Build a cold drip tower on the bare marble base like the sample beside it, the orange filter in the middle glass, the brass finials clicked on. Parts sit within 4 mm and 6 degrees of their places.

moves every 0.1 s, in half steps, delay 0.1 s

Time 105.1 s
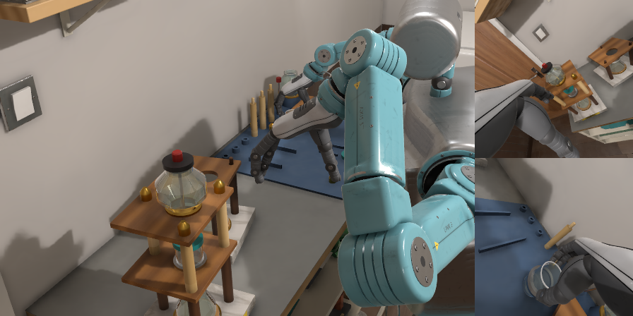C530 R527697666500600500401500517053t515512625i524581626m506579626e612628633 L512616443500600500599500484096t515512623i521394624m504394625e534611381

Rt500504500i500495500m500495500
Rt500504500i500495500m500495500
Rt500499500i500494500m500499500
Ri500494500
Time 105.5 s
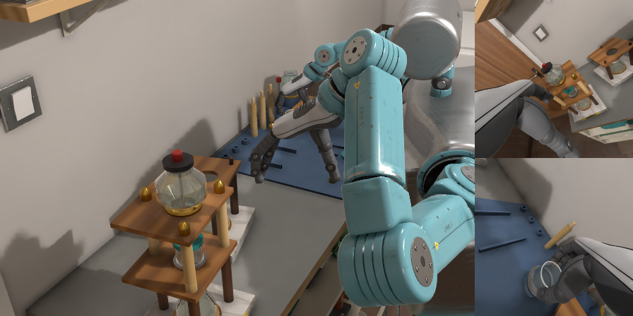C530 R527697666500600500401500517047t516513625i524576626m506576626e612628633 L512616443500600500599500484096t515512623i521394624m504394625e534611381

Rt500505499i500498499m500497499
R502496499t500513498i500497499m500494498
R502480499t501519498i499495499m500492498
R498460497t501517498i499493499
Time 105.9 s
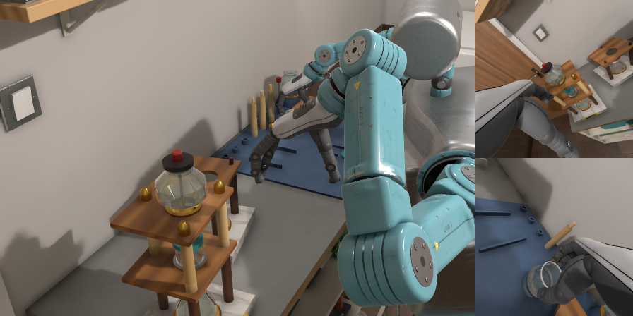C530 R527696666500600500402500517045t515515624i524575625m506575625e613628632 L512616443500600500599500484096t515512623i521394624m504394625e534611381

R487444475t501517498i499491499m500491498
R477436451500498500500
R465444426500496500500
R458456411500496500500
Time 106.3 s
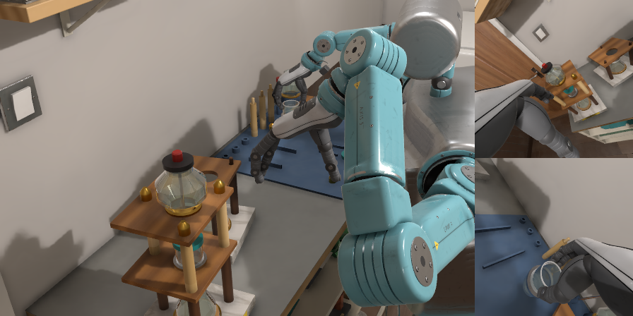C530 R524685658500600500401500516044t515515625i524575626m506575625e614626632 L512616443500600500599500484096t515512623i521394624m504394625e534611381

R454462404500496500500
R453462402500496500500
R455462401498496501500
R455464401498496501500
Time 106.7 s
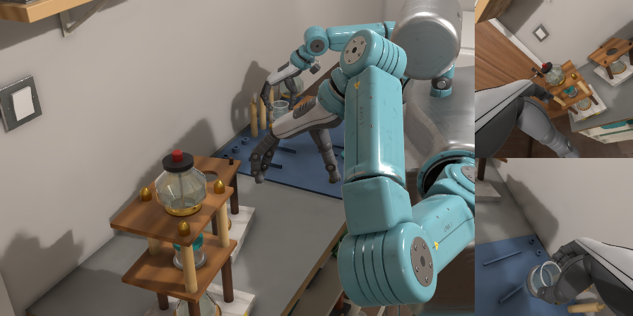C530 R513675635500600501401500513044t515515625i524575626m506575625e609627633 L512616443500600500599500484096t515512623i521394624m504394625e534611381

R454464404500496500500
R454462404500496500500
R455462401498496501500
R455464401498496501500e417508498
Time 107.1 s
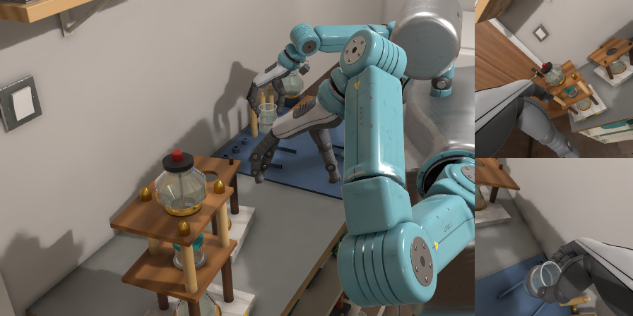C530 R504669617500600501401500511044t515515625i524575626m506575625e600629634 L512616443500600500599500484096t515512623i521394624m504394625e534611381

R456464403500496500500e411502493
R454462404500496500500e406498487
R456464403500496500500
R456464403500496500500
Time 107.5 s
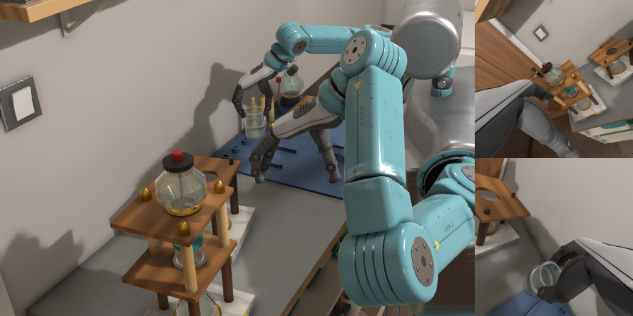C530 R495661596500600501400500508044t515515625i524575626m506574625e581631633 L513616443500600500599500484096t515512623i521394624m504394625e534611381

R454462404498496501500
R454462404498496501500
R455462401500496500500
R455464401500496500500e410476440
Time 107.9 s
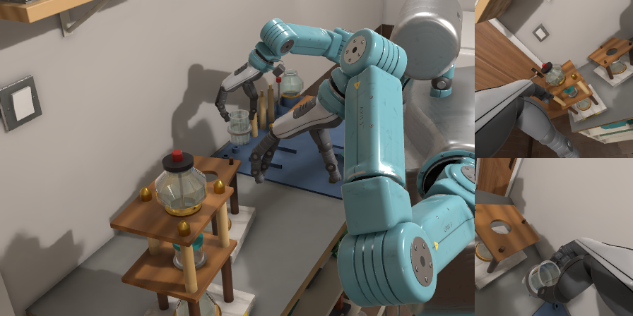C530 R485653575500600500400500505043t515515625i524575626m506573625e560629625 L512616443500600500599500484096t515512623i521394624m504394625e534611381

R456464403500496500500e419470435
R456462403500496500500e424472429
R454464404498496501500e430470423
R455470406498496501500
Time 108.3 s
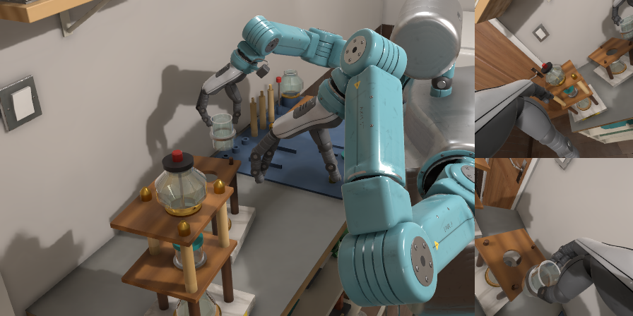C530 R475645554501600500400500502043t515515625i524575626m506573625e542624611 L513616443500600500599500484096t515512623i521394624m504394625e534611381

R461498416501496502500
R468528431501496502500
R481544460
R493540485t502517497
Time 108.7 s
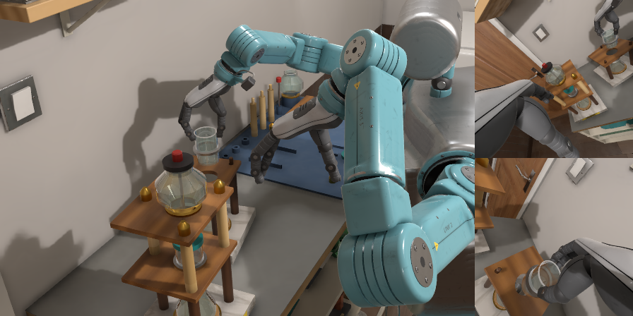C530 R467648537500600501400500500043t515515625i524575626m506573625e530622595 L512616443500600500599500484096t515512623i521394624m504394625e534611381

R501524497
hold
R500500500
hold
R499500503
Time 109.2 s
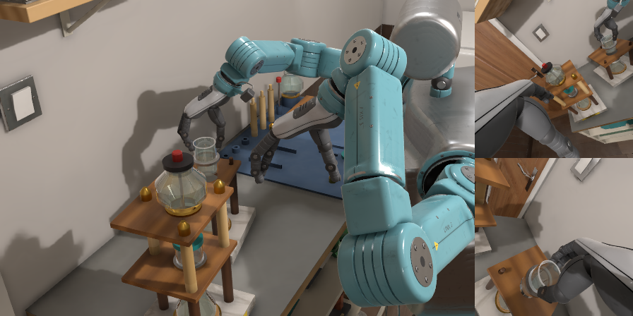C530 R467651537500600500400500500043t516516624i524575626m506573625e530624596 L512616443500600500599500484096t515512623i521394624m504394625e534611381

R499506505496500500500
R496512509493500500500
R498518508
R500520504
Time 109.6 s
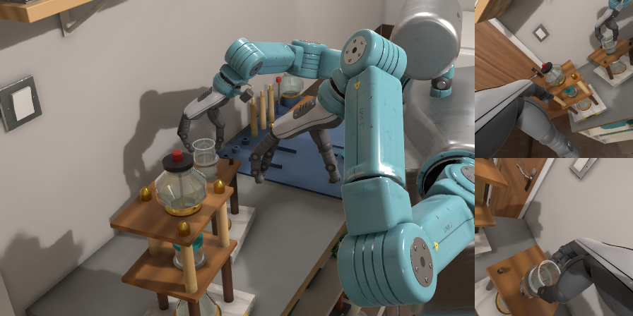C530 R466653538500600497400500500043t516516624i524575626m506573625e531627598 L512616443500600500599500484096t515512623i521394624m504394625e534611381

R500520500
R500522500
R500522500
R500520500
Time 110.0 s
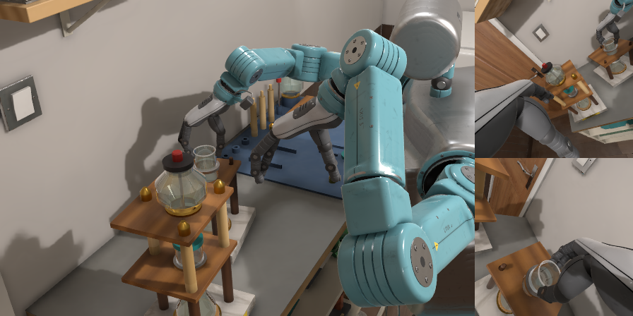C530 R466658538500600497400500500043t516516624i524575626m506573625e531629598 L512616443500600500599500484096t515512623i521394624m504394625e534611381

R500520500
R500520500
R500516500e502502503
R500512500
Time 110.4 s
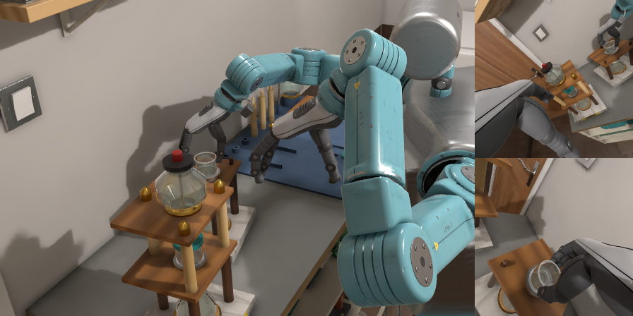C530 R466662538500600497400500500043t516516624i524575626m506573625e532631599 L512616443500600500599500484096t515512623i521394624m504394625e534611381

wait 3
R500500500t501508499i499495499m500497499
Rt500501500i500499500m500499500
Rt500499500i500501500m500501500
Rt500499500i500502500m500502500
Rt500499500i500503500m500503500
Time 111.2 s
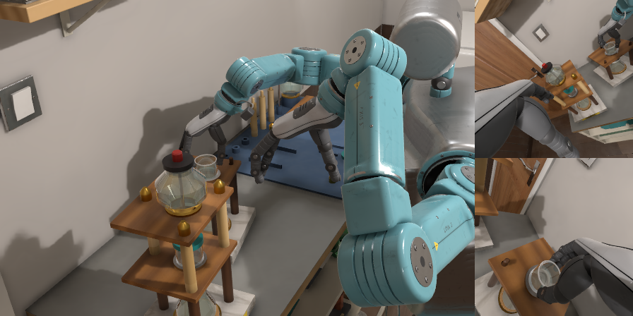C530 R466663538500600497400500500047t516513625i524577626m506574625e532631599 L512616443500600500599500484096t515512623i521394624m504394625e534611381

Rt500498500i500503500m500503500
Rt500493500i500508500m500509500
Rt500494500i500506500
Rt500498500
hold
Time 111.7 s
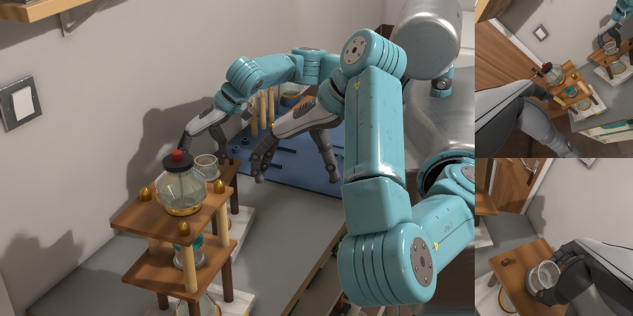C530 R466663538500600497400500500061t516508625i524584626m506583625e532631599 L512616443500600500599500484096t515512623i521394624m504394625e534611381

R500492500
R500474500t499501500
R500462500
R500464500
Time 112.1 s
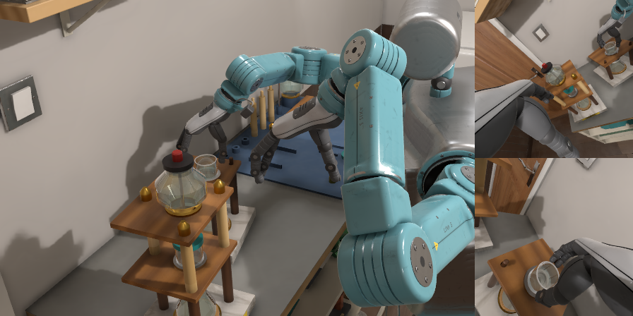C530 R466661538500600497400500500060t516509625i524584626m506584625e532630599 L512616443500600500599500484096t515512623i521394624m504394625e534611381

R500474500
hold
hold
hold
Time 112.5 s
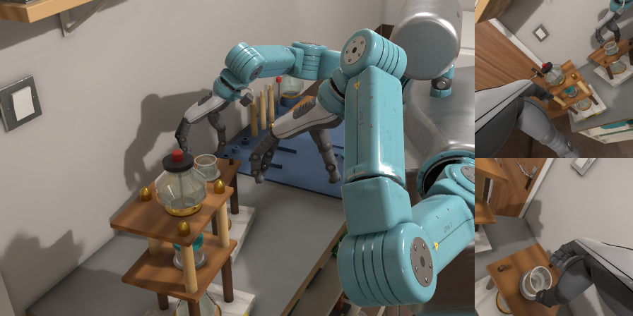C530 R466655538500600497400500500060t515509625i524584626m506584625e531627598 L512616443500600500599500484096t515512623i521394624m504394625e534611381

Rt500499500i499501500
Rt500495500i498507500m499488496
Rt500487500i495514500m499470481
Rt500482499i493518498m499463462
Rt500483498i493514497m500473459
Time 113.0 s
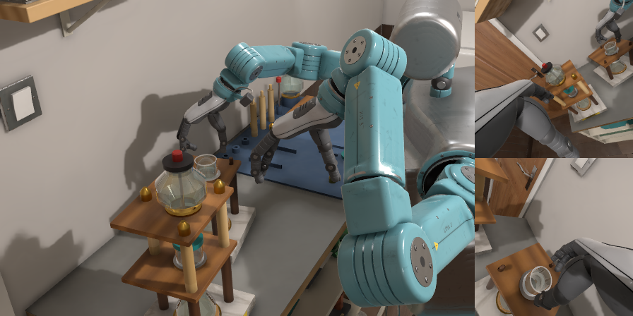C530 R466655538500600497400500500064t515498625i520598626m505555606e531627598 L512616443500600500599500484096t515512623i521394624m504394625e534611381

Ri496508498m500490471
Rm501497488
Rm501499494
Rm501499496
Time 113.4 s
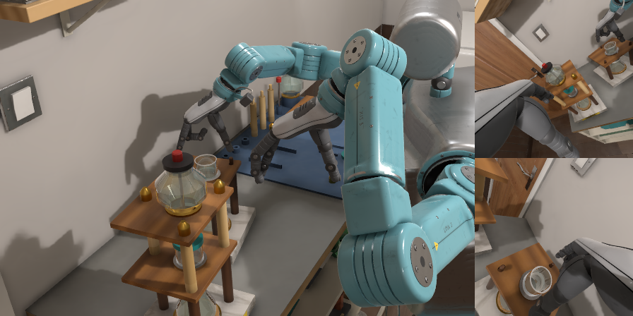C530 R466655538500600497400500500073t515487623i516606624m506544578e531627598 L512616443500600500599500484096t515512623i521394624m504394625e534611381

R502490503t500510502i499494502
R509474511t500516502i499489502
R526472528t501515501i500488501
R551486553t500511500i500488500
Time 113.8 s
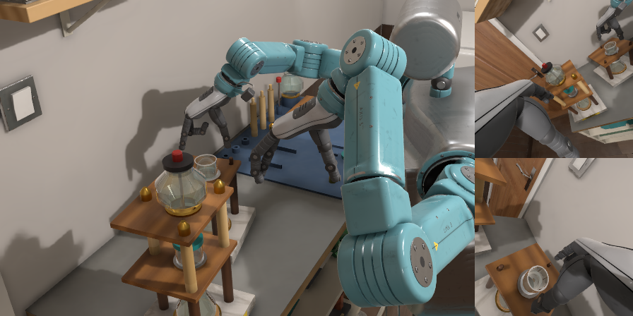C530 R469651541500600497400500500053t515501625i515595626m506543575e533626600 L512616443500600500599500484096t515512623i521394624m504394625e534611381

R567502572t500509500i500490500e559504574
R574512579t500512500i500488500
R576518580502500499500t500512500i500488500
R576520580t500510500i500489500
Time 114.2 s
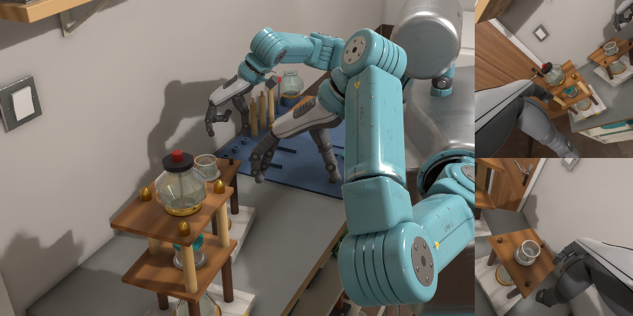C530 R482652555499600497400499500036t515512625i515583626m506543574e543627613 L513616443500600500599500484096t515512623i521394624m504394625e534611381

R575520581t500509500i500488500
R576520583t500508500i500495500
R576520580t500502500i500495500
R576518580
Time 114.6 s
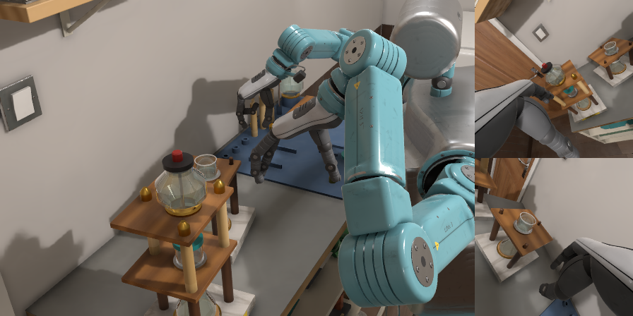C530 R500657575499600498400499500020t515523625i515572626m506543574e570631630 L512616443500600500599500484096t515512623i521394624m504394625e534611380

R575518581t501504499i501493499m500500499
R575518581502500499500t500502500i500499500m500501500
R575518581t500502500
R576520583
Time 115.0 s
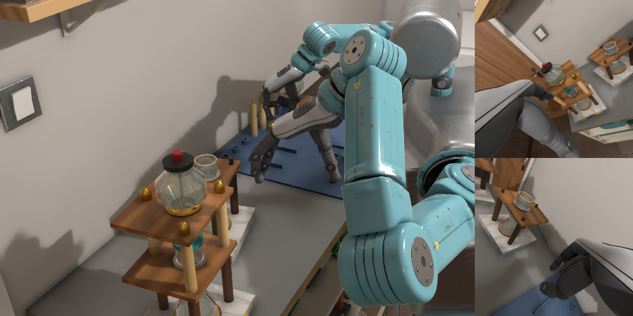C530 R517661592499600499400499500017t515524625i515569626m507544574e600628634 L512616443500600500599500484096t515512623i521394624m504394625e534611380

R576520583e635482477
R577518582
R575518581
R576520583
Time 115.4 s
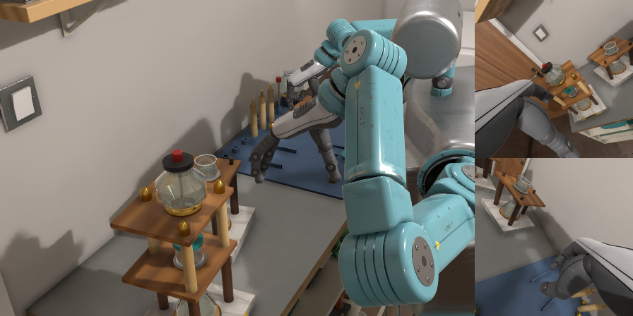C530 R531665607499600498400499500017t515524625i515570626m507544574e622625630 L513616443500600500599500484096t515512623i521394624m504394625e534611380

R575518581502500499500
R576518580e572502452
R575520581e559512458
R576520583e547514462
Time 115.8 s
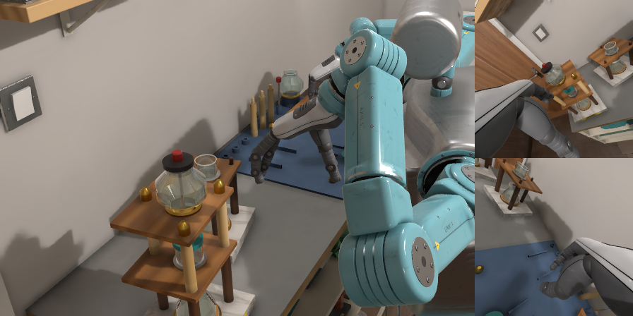C530 R549669627499600499400499500017t515524625i515570626m507544574e644625617 L512616443500600500599500484096t515512623i521394624m504394625e534611381

R577518582e540516466
R576518580502500499500
R575520581
R575520581
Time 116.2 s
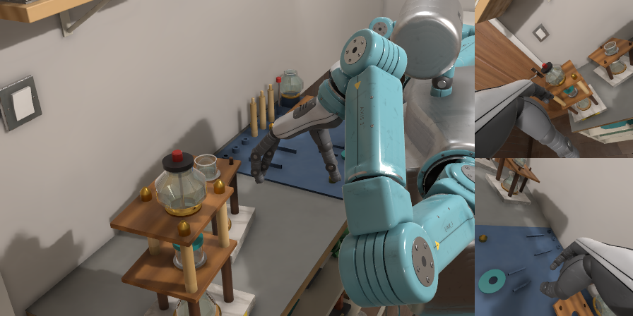C530 R565673644499600499400499500017t515524625i515570626m507544574e651628611 L513616443500600500599500484096t515512623i521394624m504394625e534611380

R575518581
R575518581
R575518581503500498500
R575520581
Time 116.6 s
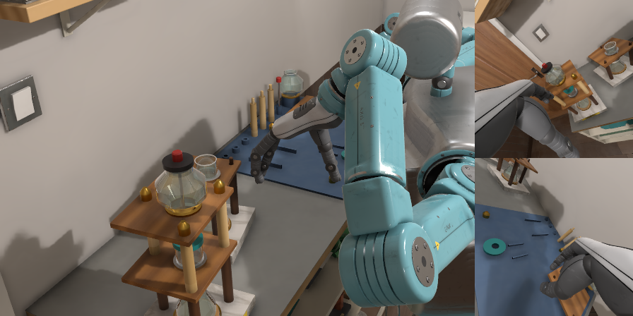C530 R582677662499600499400499500017t515524625i515570626m507544574e651631611 L512616443500600500599500484096t515512623i521394624m504394625e534611380

R575520581
R575520581
R573522578
R567530572
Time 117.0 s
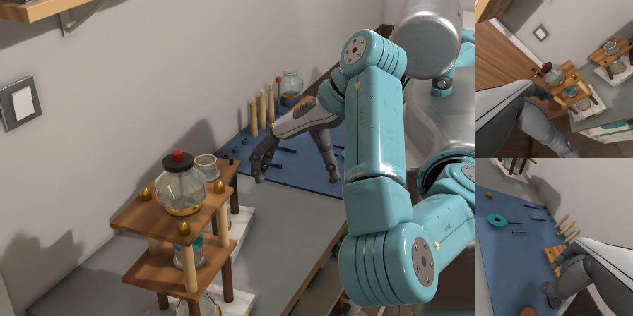C530 R598682679499600500400499500017t515524625i515570626m507544574e645634616 L512616443500600500599500484096t515512623i521394624m504394625e534611380

R550536556
R526538531
R510528513
R502514503
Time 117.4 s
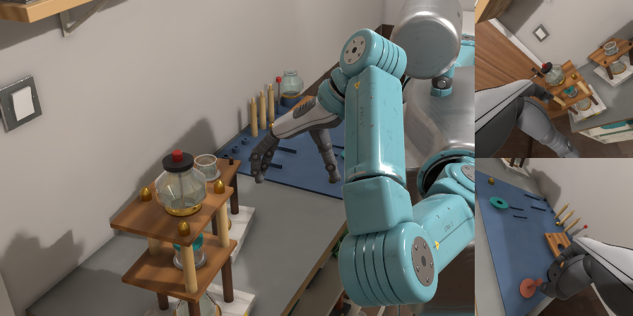C530 R605689687500600500400500500017t515524625i515570626m507544574e638637621 L512616443500600500599500484096t515512623i521394624m504394625e534611380

hold
hold
hold
R500516500t500506500i500494500
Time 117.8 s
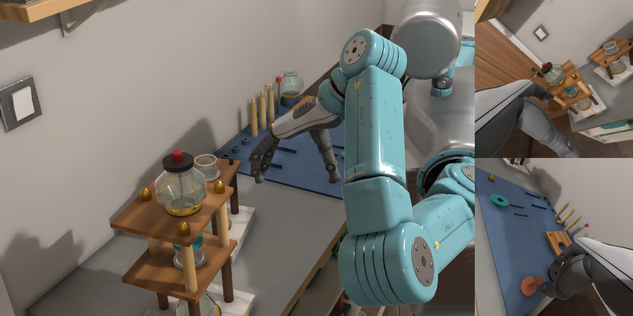C530 R605690687500600500400500500017t515524625i515570626m507544574e638637621 L512616443500600500599500484096t515512623i521394624m504394625e534611380

R500532500
R501536502t500506500i500494500
R500528500t500505500i501493500
R500516500t500505500i501494500
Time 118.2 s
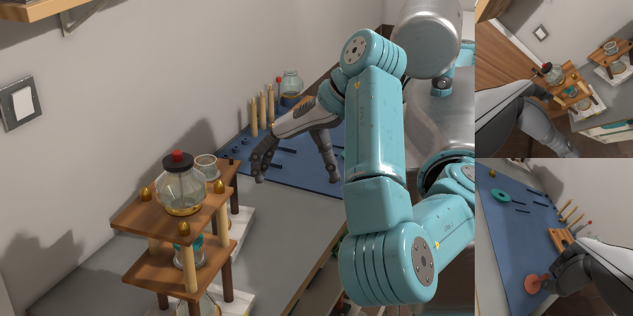C530 R605696687500600500400500500007t515531625i515563626m507544574e637640621 L512616443500600500599500484096t515512623i521394624m504394625e534611380

Rt500505500i501493500
Rt499505500
Rt500503499i500495499
Rt500507497i501492497m500500497
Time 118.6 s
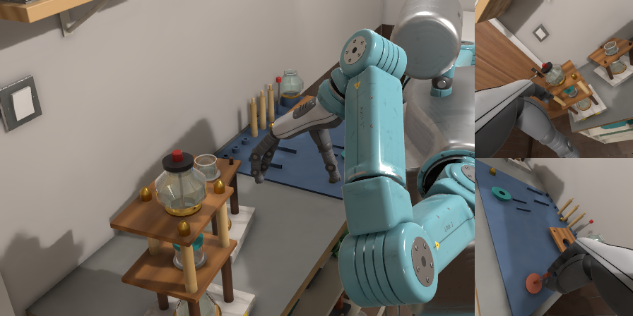C530 R605697687500600500400500500003t515534625i516559627m507544574e637640621 L512616443500600500599500484096t515512623i521394624m504394625e534611380

Rt501508497i501491496
Rt501511497i502490497m500500497
Rm500500497
R500496500m500500497
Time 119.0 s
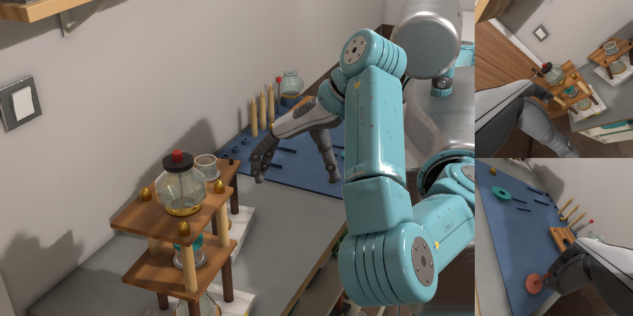C530 R605697687500600500400500500002t515534624i516558626m507544571e637640621 L512616443500600500599500484096t515512623i521394624m504394625e534611380

R500482500i501490497m500500497
R497464495
R480448479m500500497
R462442460500498500500
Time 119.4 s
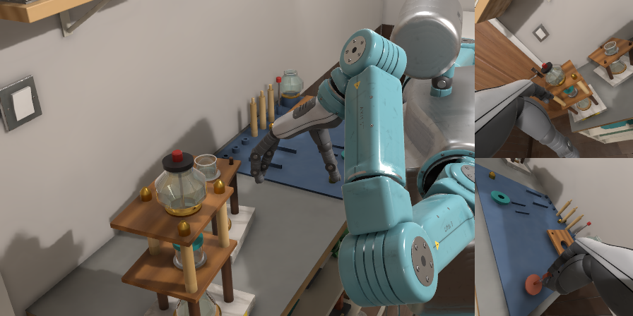C530 R604692686500600500400500500002t515534625i516558626m507544568e638638621 L512616443500600500599500484096t515512623i521394624m504394625e534611380

R446450441500496500500
R433462428500494500500m500500497
R426470421498494501500
R426472421498494501500
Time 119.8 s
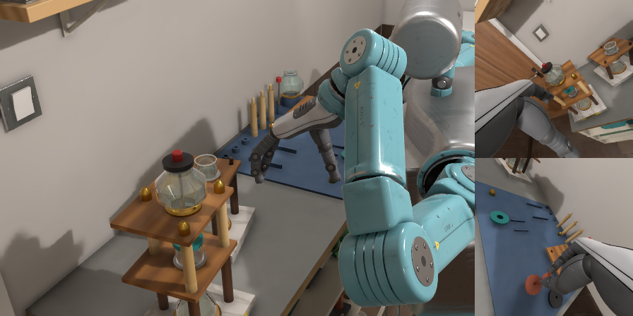C530 R590681671501600501400501496002t515534625i516558626m507544564e648633613 L512616443500600500599500484096t515512623i521394624m504394625e534611381

R426474421499494503500
R426474421499494503500
R426472421498494501500
R426472421498494501500
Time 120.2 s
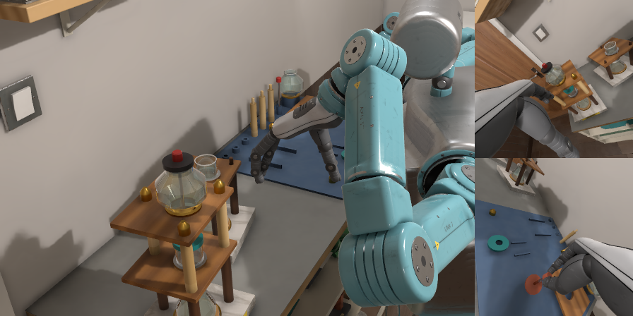C530 R574675654500600501400500492002t515534625i516558626m507544564e651630611 L513616443500600500599500484096t515512623i521394624m504394625e534611381

R426472421498494501500
R426472421498494501500
R427472422500494500500e476488522
R427472422e467490527
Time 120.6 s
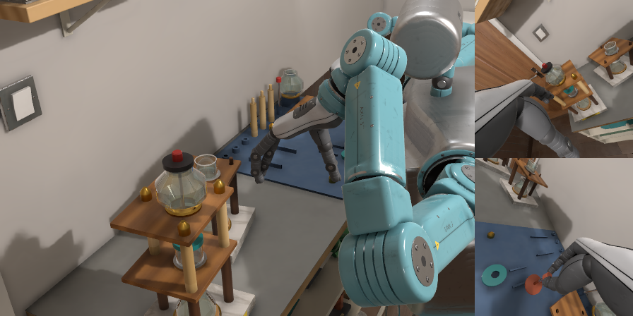C530 R560670639501600500401501489002t515534625i516558626m507544564e649627613 L513616443500600500599500484096t515512623i521394624m504394625e534611381

R426472421498496501500e463492532
R426472421498494501500
R427472422499494503500
R427474422498494501500
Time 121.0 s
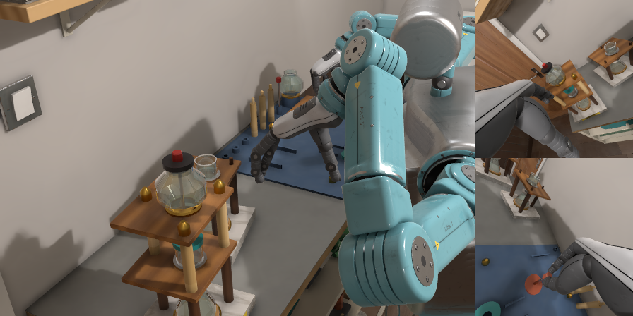C530 R543663620500600501401500485002t515534625i516558626m507544564e637624622 L513616443500600500599500484096t515512623i521394624m504394625e534611381

R426474421498494501500
R426472421500494500500
R427472422500496500500
R427472422498496501500
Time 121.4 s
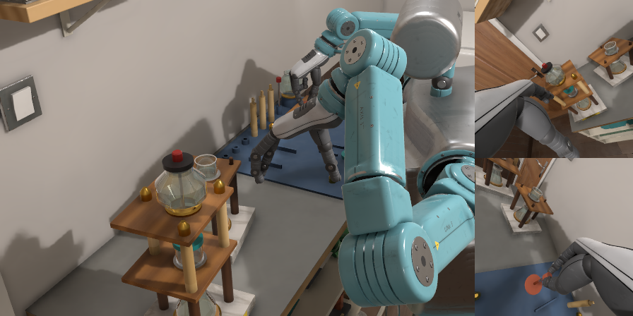C530 R527657603501600501402501481002t515534625i516558626m507544564e617625631 L513616443500600500599500484096t515512623i521394624m504394625e534611381

R426472421498494501500
R426472421501494502500
R426472421501494502500e366512499
R426472421t502509498m500501499
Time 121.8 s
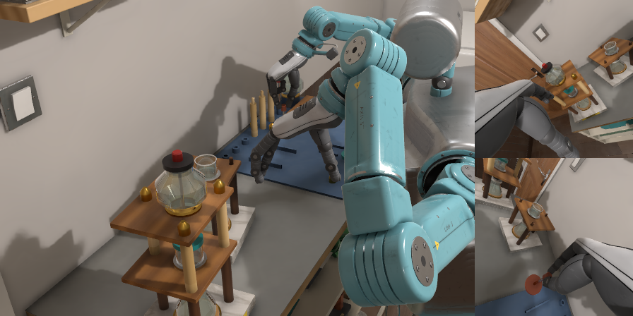C530 R511651586500600500403500477002t515534625i516558626m507544564e588629634 L512616443500600500599500484096t515512623i521394624m504394625e534611381

R427470422500494500500
R427472422500494500500
R426472421498494501500
R428472420498494501500
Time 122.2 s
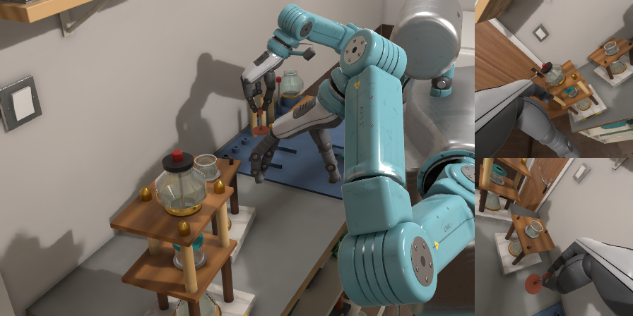C530 R497646571501600500404501473003t515534625i516558626m507545563e567628629 L512616443500600500599500484096t515512623i521394624m504394625e534611381

R428472420501494502500
R427472422501494502500
R427472422e425472431
R429474421499496503500
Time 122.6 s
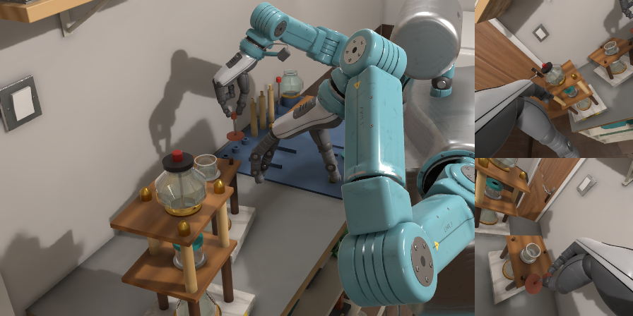C530 R482640554501600500405501469003t515534625i516558626m507545563e546625615 L512616443500600500599500484096t515512623i521394624m504394625e534611381

R431482425499494503500
R438494432
R457512456500496500500
R480524479
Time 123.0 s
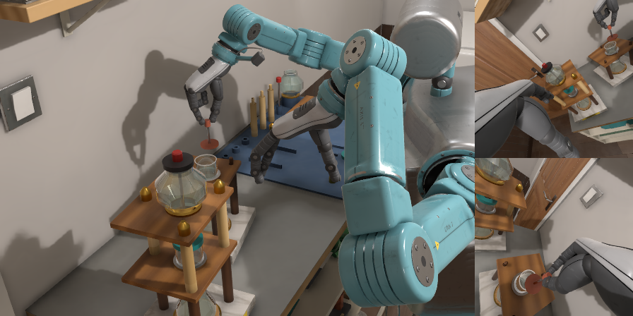C530 R467638538501600500406501466003t515534625i516558626m507545563e532620597 L512616443500600500599500484096t515512623i521394624m504394625e534611380

R495520496499500503500
R500508500
hold
hold
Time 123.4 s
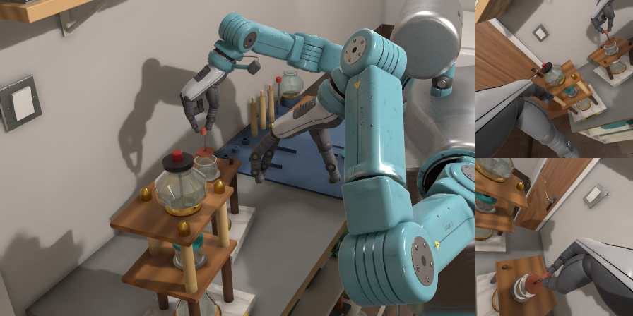C530 R467640538500600500406500466003t515534625i516558626m507545563e532622597 L513616443500600500599500484096t515512623i521394624m504394625e534611380

R499510498
R499520498
R499524498
R499524498
